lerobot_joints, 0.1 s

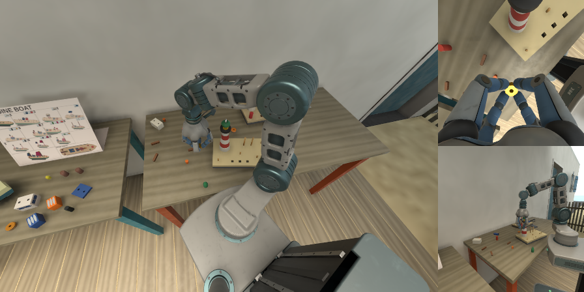R joints 80 -103 4 115 0 61 -123, 387 -41 192, 0 0 -100, -82 58 0, 20, tips 0 -19 157, 20 0 157, 0 20 157, -19 0 157. Torso joints 591. Base. Head -35 54. Camera -1 121 753, 48 -34 -81, -58 -82 0
{"j1.pos": 80.4, "j2.pos": -102.8, "j3.pos": 4.1, "j4.pos": 115.1, "j5.pos": 0.1, "j6.pos": 60.5, "j7.pos": -122.6, "grip.pos": 12, "thumb_x.pos": 0.0, "thumb_y.pos": -18.6, "thumb_z.pos": 157.0, "index_x.pos": 20.0, "index_y.pos": 0.0, "index_z.pos": 157.2, "middle_x.pos": 0.0, "middle_y.pos": 20.3, "middle_z.pos": 157.3, "ring_x.pos": -19.0, "ring_y.pos": 0.0, "ring_z.pos": 156.9, "t1.pos": 591.3, "forward.pos": 0.0, "left.pos": 0.0, "turn_left.pos": 0.0, "pan.pos": -35.3, "tilt.pos": 54.3}

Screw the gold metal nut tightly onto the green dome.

{"j1.pos": 82.4, "j2.pos": -95.8, "j3.pos": 0.3, "j4.pos": 111.7, "j5.pos": 0.8, "j6.pos": 68.1, "j7.pos": -132.2, "grip.pos": 3, "thumb_x.pos": 0.0, "thumb_y.pos": -6.9, "thumb_z.pos": 151.0, "index_x.pos": 2.1, "index_y.pos": 0.0, "index_z.pos": 147.9, "middle_x.pos": 0.0, "middle_y.pos": 1.3, "middle_z.pos": 148.1, "ring_x.pos": -1.5, "ring_y.pos": 0.0, "ring_z.pos": 147.8, "t1.pos": 591.3, "forward.pos": -0.1, "left.pos": 0.0, "turn_left.pos": 0.0, "pan.pos": -35.3, "tilt.pos": 54.3}
